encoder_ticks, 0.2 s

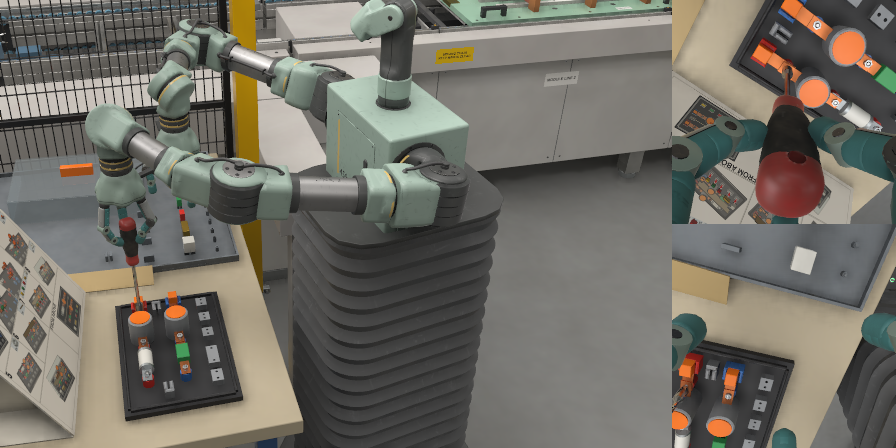R joints 105 56 -95 125 -115 111 58, 397 -256 1079, 0 0 -100, -91 42 0, 103, tips 0 -60 146, 52 30 147, -51 30 147. L joints 97 -7 -84 55 -129 122 165, 552 -93 1100, -1 0 -100, -81 59 1, 26, tips 0 25 146, 17 -9 147, -16 -8 146. Torso joints 424. Base. Camera 777 1275 2027, -37 -75 -56, -90 43 3
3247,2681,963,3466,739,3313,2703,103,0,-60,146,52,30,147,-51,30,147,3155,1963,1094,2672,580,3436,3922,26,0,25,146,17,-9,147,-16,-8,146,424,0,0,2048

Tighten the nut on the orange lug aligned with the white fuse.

3247,2681,963,3465,739,3313,2703,104,0,-60,146,52,30,147,-52,30,147,3161,1960,1069,2663,612,3411,3731,10,1,3,136,-2,10,133,-6,0,141,424,0,0,2048
